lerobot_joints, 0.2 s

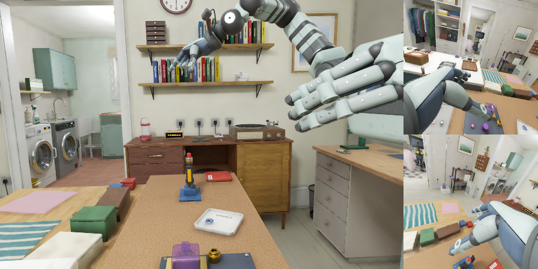R joints 168 40 33 116 64 4 37, 524 -311 424, 52 23 -82, 52 -85 9, 61, tips 13 -11 103, 13 89 104, 5 37 62, -9 33 55. L joints 130 103 68 143 40 6 -8, 419 221 330, 29 -83 -48, -95 -31 -4, 81, tips 13 10 103, 18 -89 104, 3 -89 105, -11 -90 102. Torso joints 780. Base. Camera 593 450 338, -17 -98 -14, -99 17 -2
{"right_j1.pos": 167.9, "right_j2.pos": 39.8, "right_j3.pos": 33.0, "right_j4.pos": 116.0, "right_j5.pos": 64.3, "right_j6.pos": 4.1, "right_j7.pos": 36.9, "right_grip.pos": 75, "right_thumb_x.pos": 12.7, "right_thumb_y.pos": -10.6, "right_thumb_z.pos": 103.2, "right_index_x.pos": 13.1, "right_index_y.pos": 88.8, "right_index_z.pos": 103.9, "right_middle_x.pos": 5.2, "right_middle_y.pos": 36.8, "right_middle_z.pos": 62.4, "right_ring_x.pos": -8.6, "right_ring_y.pos": 33.4, "right_ring_z.pos": 55.2, "left_j1.pos": 130.3, "left_j2.pos": 102.9, "left_j3.pos": 67.9, "left_j4.pos": 143.2, "left_j5.pos": 39.6, "left_j6.pos": 6.0, "left_j7.pos": -8.5, "left_grip.pos": 100, "left_thumb_x.pos": 12.6, "left_thumb_y.pos": 10.3, "left_thumb_z.pos": 103.3, "left_index_x.pos": 17.8, "left_index_y.pos": -89.0, "left_index_z.pos": 104.3, "left_middle_x.pos": 3.4, "left_middle_y.pos": -89.5, "left_middle_z.pos": 105.3, "left_ring_x.pos": -10.6, "left_ring_y.pos": -90.1, "left_ring_z.pos": 102.1, "t1.pos": 779.7, "forward.pos": 0.0, "left.pos": 0.0, "turn_left.pos": 0.0}

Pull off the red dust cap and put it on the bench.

{"right_j1.pos": 166.7, "right_j2.pos": 36.7, "right_j3.pos": 22.1, "right_j4.pos": 115.5, "right_j5.pos": 50.9, "right_j6.pos": 2.1, "right_j7.pos": 23.5, "right_grip.pos": 75, "right_thumb_x.pos": 12.5, "right_thumb_y.pos": -10.3, "right_thumb_z.pos": 103.3, "right_index_x.pos": 13.8, "right_index_y.pos": 89.0, "right_index_z.pos": 104.3, "right_middle_x.pos": 5.3, "right_middle_y.pos": 37.0, "right_middle_z.pos": 62.9, "right_ring_x.pos": -8.6, "right_ring_y.pos": 33.4, "right_ring_z.pos": 55.1, "left_j1.pos": 130.3, "left_j2.pos": 102.9, "left_j3.pos": 67.8, "left_j4.pos": 143.3, "left_j5.pos": 39.5, "left_j6.pos": 6.0, "left_j7.pos": -8.6, "left_grip.pos": 100, "left_thumb_x.pos": 12.6, "left_thumb_y.pos": 10.3, "left_thumb_z.pos": 103.3, "left_index_x.pos": 17.8, "left_index_y.pos": -89.0, "left_index_z.pos": 104.3, "left_middle_x.pos": 3.4, "left_middle_y.pos": -89.5, "left_middle_z.pos": 105.3, "left_ring_x.pos": -10.6, "left_ring_y.pos": -90.1, "left_ring_z.pos": 102.1, "t1.pos": 780.5, "forward.pos": -0.3, "left.pos": -0.1, "turn_left.pos": 0.0}
